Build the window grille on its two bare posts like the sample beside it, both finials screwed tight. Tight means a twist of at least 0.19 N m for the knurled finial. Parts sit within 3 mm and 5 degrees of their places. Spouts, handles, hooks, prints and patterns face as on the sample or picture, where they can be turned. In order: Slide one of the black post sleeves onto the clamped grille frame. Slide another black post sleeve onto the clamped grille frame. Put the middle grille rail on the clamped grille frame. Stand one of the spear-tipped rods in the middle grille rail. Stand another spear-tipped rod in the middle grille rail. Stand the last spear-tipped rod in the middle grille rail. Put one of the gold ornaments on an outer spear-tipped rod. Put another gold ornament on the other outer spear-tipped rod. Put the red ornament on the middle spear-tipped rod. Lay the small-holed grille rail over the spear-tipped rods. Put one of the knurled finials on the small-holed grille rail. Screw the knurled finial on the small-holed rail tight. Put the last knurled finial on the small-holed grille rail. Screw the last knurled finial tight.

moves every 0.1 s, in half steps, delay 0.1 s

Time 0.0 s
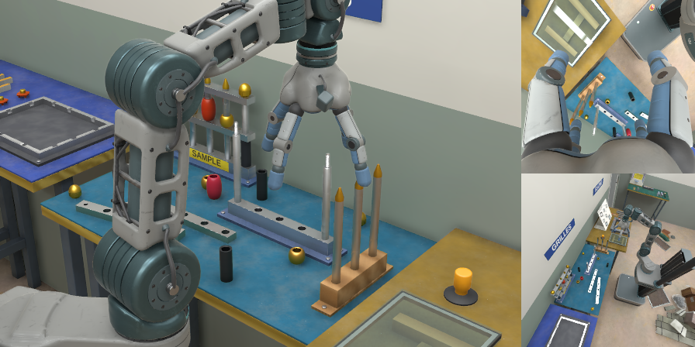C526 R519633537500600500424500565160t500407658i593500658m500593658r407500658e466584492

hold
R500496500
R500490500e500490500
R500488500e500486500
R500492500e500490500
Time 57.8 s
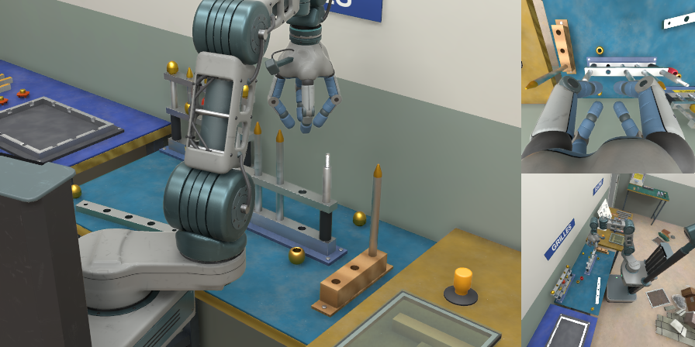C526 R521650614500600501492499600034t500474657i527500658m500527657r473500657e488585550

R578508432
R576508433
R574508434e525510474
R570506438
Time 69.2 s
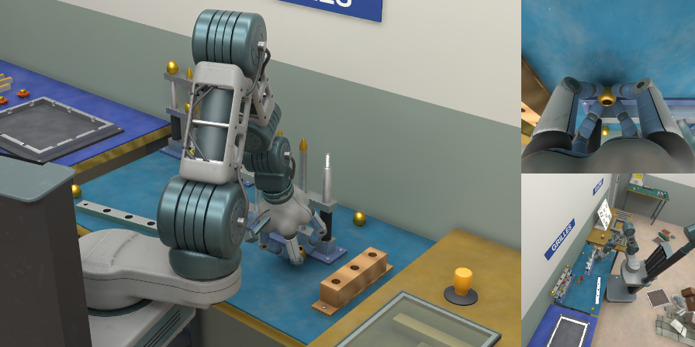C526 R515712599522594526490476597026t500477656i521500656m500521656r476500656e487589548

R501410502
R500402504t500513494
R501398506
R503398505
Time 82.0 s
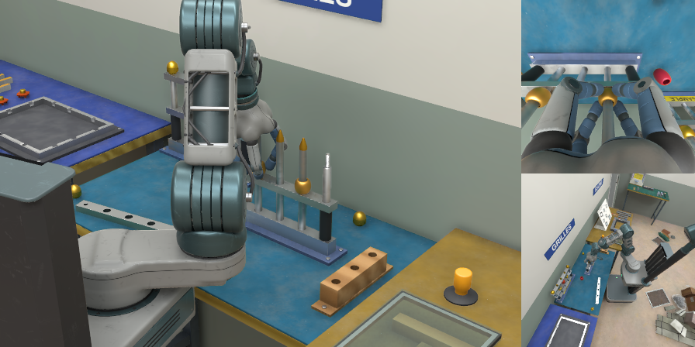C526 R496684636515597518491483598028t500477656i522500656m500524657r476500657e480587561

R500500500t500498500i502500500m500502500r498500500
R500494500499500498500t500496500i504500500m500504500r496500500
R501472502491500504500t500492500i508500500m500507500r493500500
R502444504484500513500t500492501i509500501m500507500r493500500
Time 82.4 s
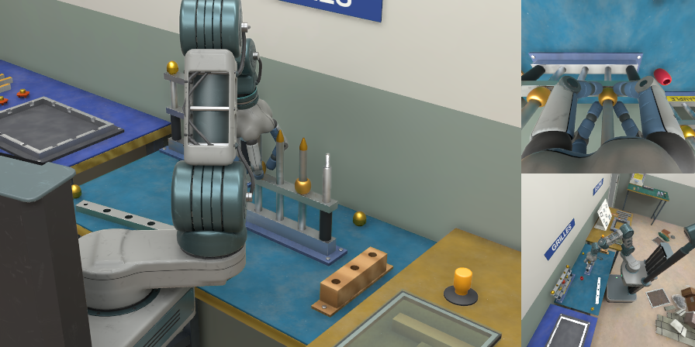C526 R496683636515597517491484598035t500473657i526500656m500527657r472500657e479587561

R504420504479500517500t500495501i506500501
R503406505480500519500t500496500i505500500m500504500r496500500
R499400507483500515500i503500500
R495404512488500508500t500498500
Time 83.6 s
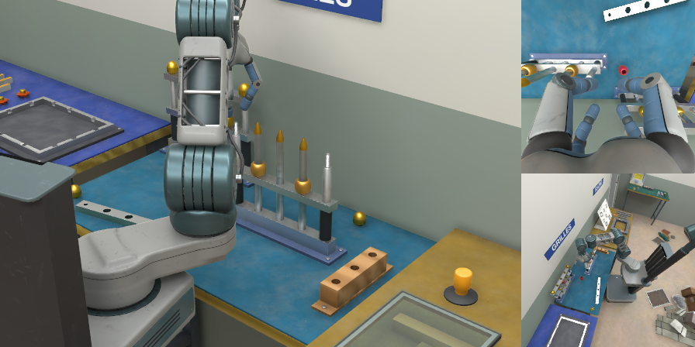C526 R479659657500600499492501600052t500464657i535500657m500535657r465500657e476591584

R476598528
R480602523
R480602523
R481598521
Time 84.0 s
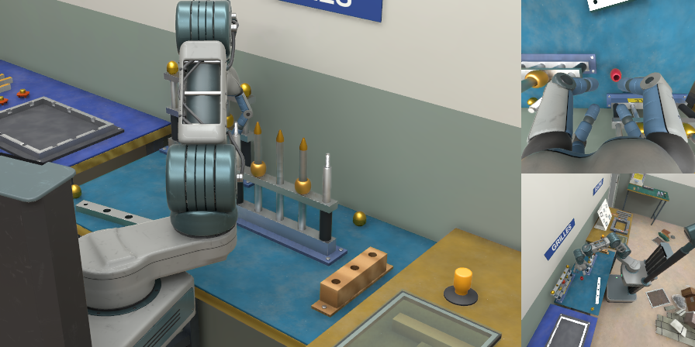C526 R473680664500600499492501600052t500464657i535500657m500535657r465500657e474597593

R487584518
R488564513
R493536508
hold
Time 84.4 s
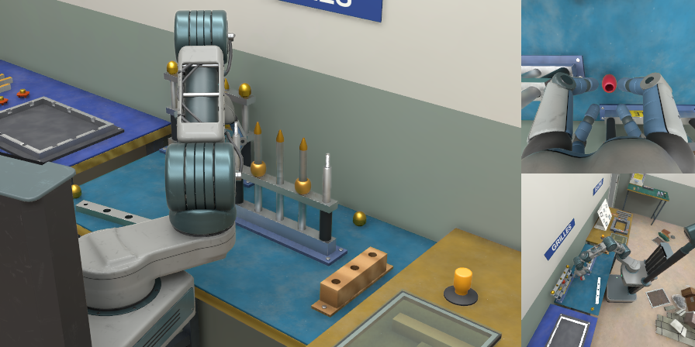C526 R470696667500600499492501600052t500464657i535500657m500535657r465500657e472604600

hold
hold
R500522500
R497546499
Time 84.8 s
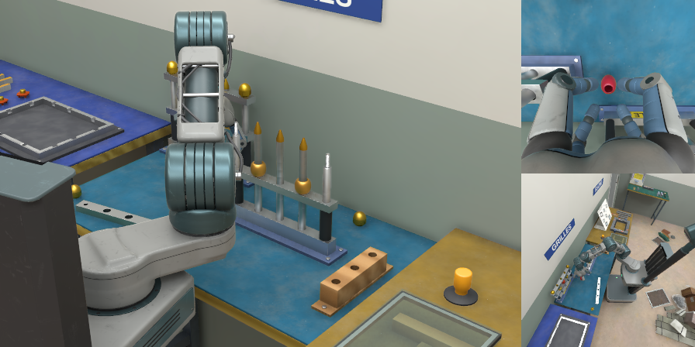C526 R470697667500600500492500600052t500464657i535500657m500535657r465500657e472604601

R498558501
R498554501501500502500t500505500i496500500m500495500r505500500
R502544499
R502530499t500505500i496500500m500495500r505500500e504516503
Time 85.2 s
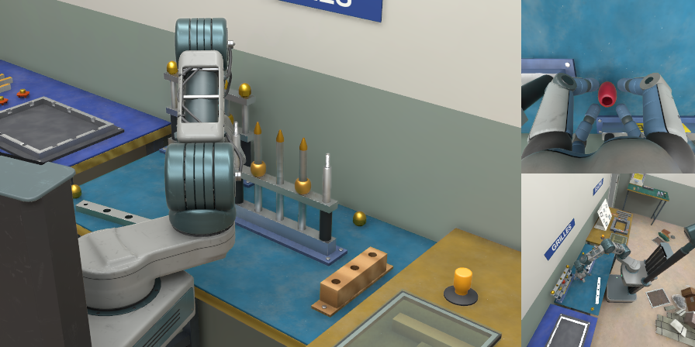C526 R470709667500600500492500600047t500467657i534500657m500533657r467500657e472608604

R500514500t500505500i496500500m500495500r505500500e502510499
Rt500505500i496500500m500495500r505500500e501504497
Rt500505500i496500500m500495500r505500500
Rt500505500i496500500m500495500r505500500
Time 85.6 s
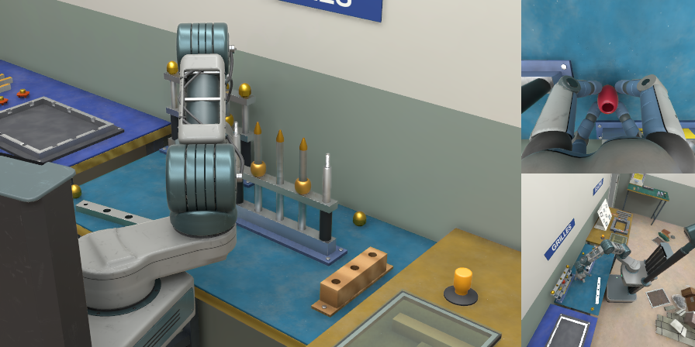C526 R470712667500600500492500600035t500473657i529500657m500527657r473500657e472611605

Rt500499500i496500500m500500499r501500500
Rt500499500i496500501m500500499
Rt500505499i496500499m500494498r506500498
Rt500511496i487500494m500484494r516500493
R500496500t500513494i484500491m500480492r520500491
R501472497i484500492
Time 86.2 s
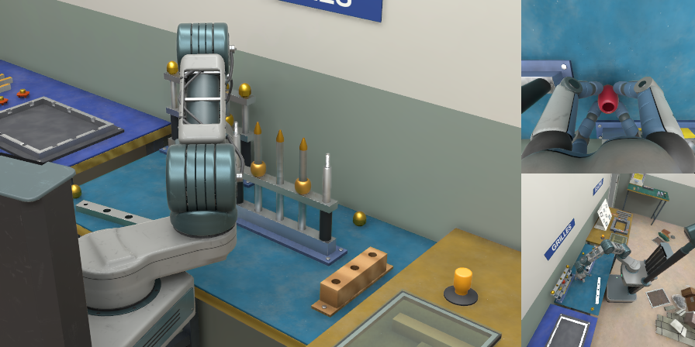C526 R470712667500600500492500600031t500475658i525500658m500526657r474500658e472611605

R504442496t500511495r518500492
R508420489i485500493
R512408487t500512495i484500492m500480491r519500491
R514402484t500513494i482500491m500478489r522500489
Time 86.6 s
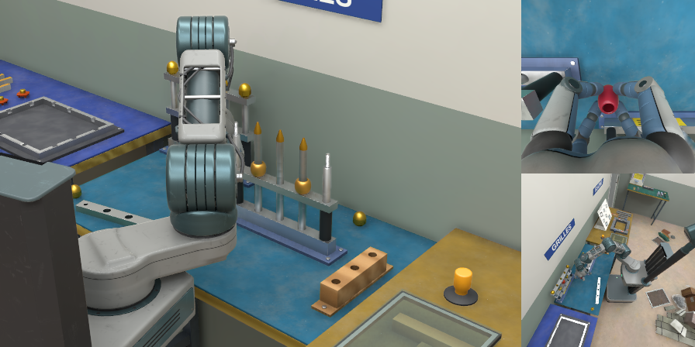C526 R471701666500600501492499600030t500476657i524500657m500525657r475500657e473605601

R518400482t500515493i479500490m500476488r524500488
R519400479i478500489m500474487r525500487
R519400479
R520402477
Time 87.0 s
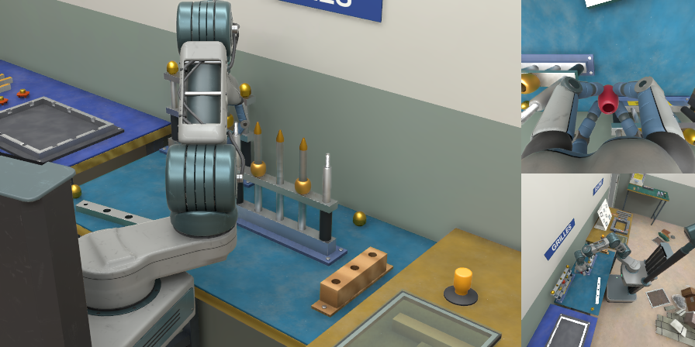C526 R474680663500600501492499600030t500476657i524500657m500525657r475500657e475597592

R525406474
R532412466e514484462
R539420458
R549434446
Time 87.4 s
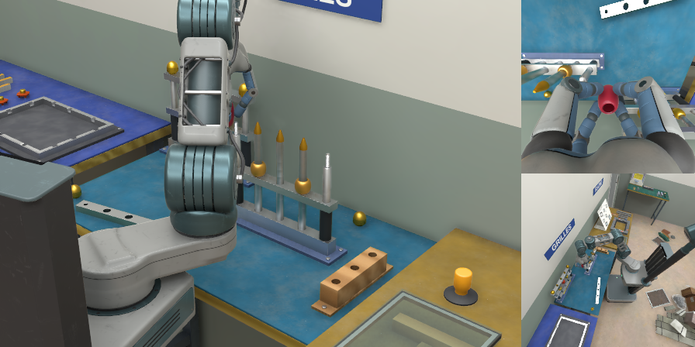C526 R480660657500600501492499600030t500476657i524500657m500525657r475500657e477592584

R556448438
R564464430
R566476427t500511496i486501494m500481491r518501492
R564490428
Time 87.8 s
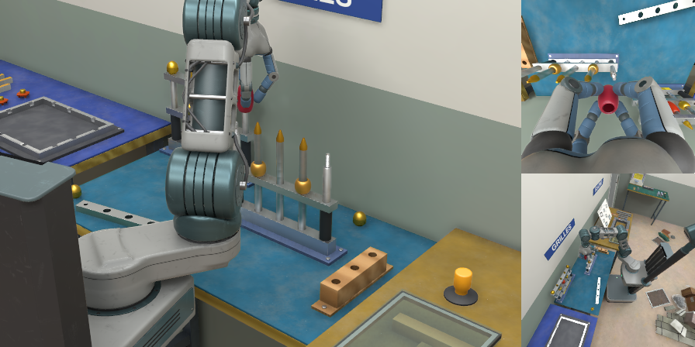C526 R491648644500600501492499600030t500476657i524500657m500525657r475500657e481587572

R562500431
R553506440
R544506454
R523504475
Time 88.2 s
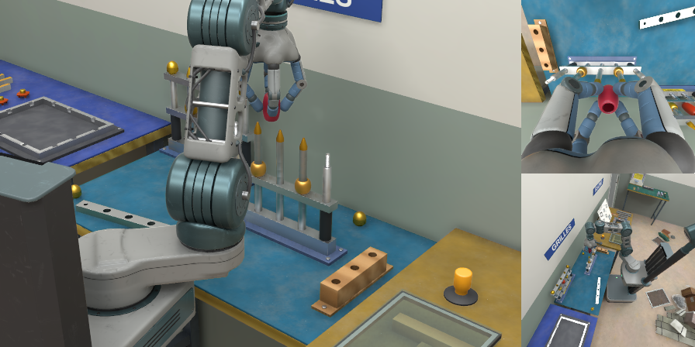C526 R504647629499600500492500600030t500476657i525500657m500525657r475500657e484585560

R507502492
hold
hold
R501512502
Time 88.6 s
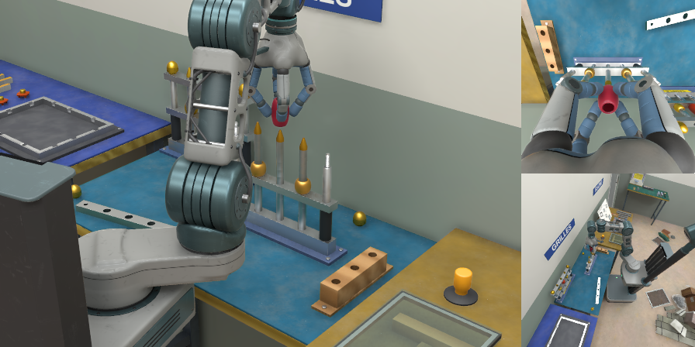C526 R507648626500600500492500600030t500476657i525500657m500525657r475500657e485585557

R501526502
R499540503
R498552501
R500566500
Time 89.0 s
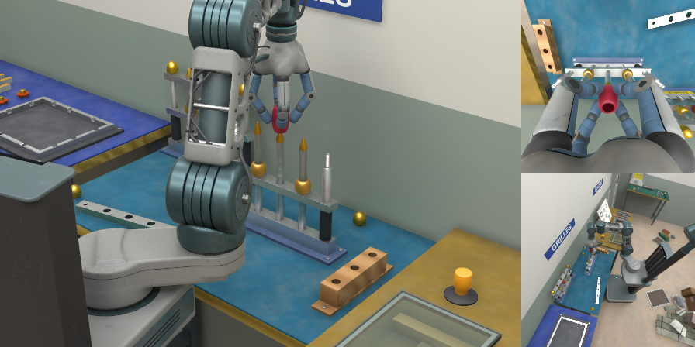C526 R508653626500600500492500600030t500476657i525500657m500525657r475500657e485585558

R500574500t500513494i484501492m501478489r520501490
R500578500t500514493i481501491m501476487r523501488
R500576500t500516492i479501490m501474486r525501487
R500564500i479501490m501474486
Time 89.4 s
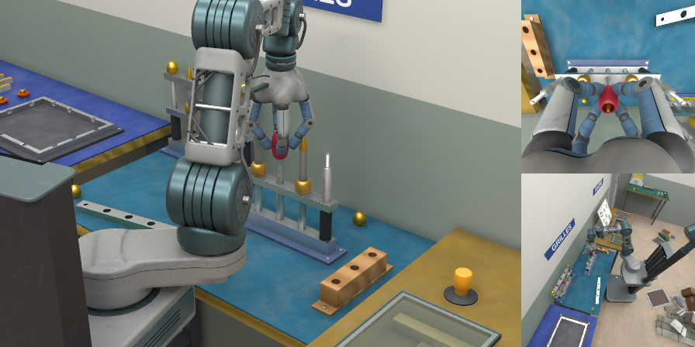C526 R507668626500600500492500600030t500476657i525500657m500525657r475500657e486586560

R500552500t500515493i479501490m501474486r524501487e508514507
R500536500i480501490m501474486r524501487
R501520497i480501490m501474486r524501487
R500508500t500513494i483501492m501477488r521501490
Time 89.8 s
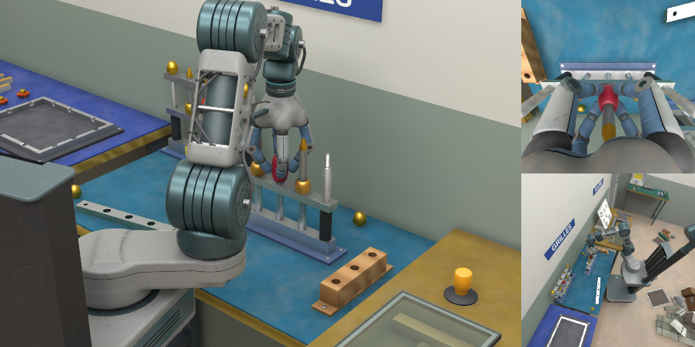C526 R508680626500600500492500600030t500476657i525500657m500525657r475500657e488589562

Rt500511495i487501494m501480490r517501492
R500502500t500512495i484501493m501478489r520501491
Rt500514494i482501491m501476487r522501489
Rt500511496i485501494m501480491r518501492
Rt500504498i495500498m500493497r506500497
R500500500t500499500i501500500m500501500r499500500
Rt500497500i503500500m500503500r497500500
R500494500t500495500i505500500m500505500r495500500
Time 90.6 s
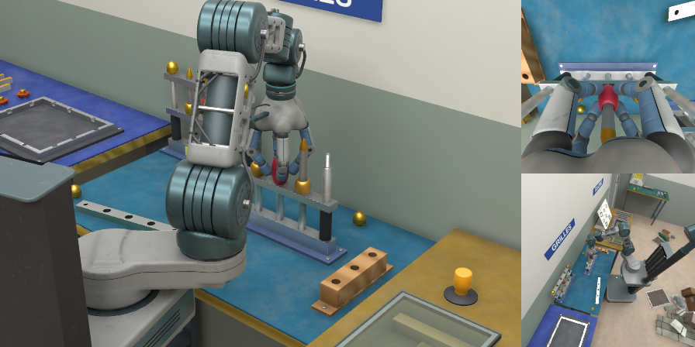C526 R508681626500600500492500600032t500475657i526500657m500526657r474500657e488589562

R500470500t500491500i509500500m500509500r491500500
R500442500t500493500i507500500m500507500r493500500
R498418501i504500500m500504500r496500500
R495406503t500495500i506500500m500505500r495500500
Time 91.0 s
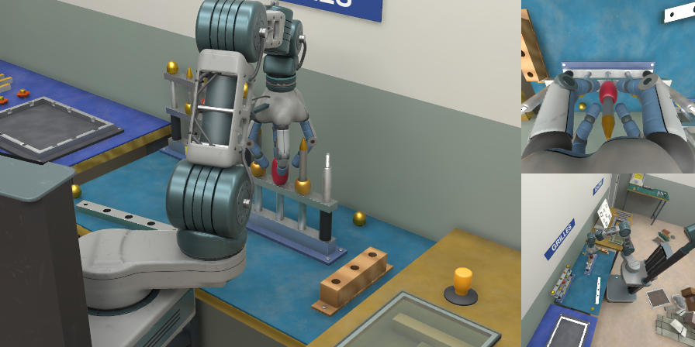C526 R508675626500600500492500600048t500466657i533500657m500534657r466500658e487588561

R485408505t500492500i508500500m500508500r492500500
R467422510499498498500
R441446516499494498500
R418466523498490501500
